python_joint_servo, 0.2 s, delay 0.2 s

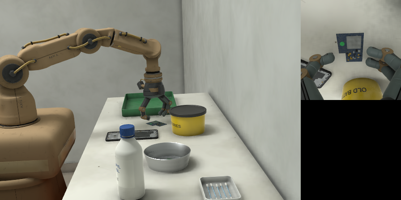R joints -24 66 45 -24 82 -37, 455 166 21, 1 -1 -100, 79 61 0, 45, tips 0 -31 110, 10 29 109, -10 28 109. Torso joints 478. Camera 448 -1037 379, -1 97 -24, 100 -1 -5
arm.servo_j([-0.413, 1.150, 0.787, -0.420, 1.424, -0.642])
arm.gripper.move(0.045)
arm.move_thumb(0.000, -0.031, 0.110)
arm.move_index(0.010, 0.029, 0.109)
arm.move_middle(-0.010, 0.028, 0.109)
torso.move(0.478)

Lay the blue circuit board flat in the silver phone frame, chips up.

arm.servo_j([-0.405, 1.188, 0.794, -0.389, 1.367, -0.632])
arm.gripper.move(0.046)
arm.move_thumb(0.000, -0.031, 0.109)
arm.move_index(0.010, 0.030, 0.109)
arm.move_middle(-0.010, 0.030, 0.109)
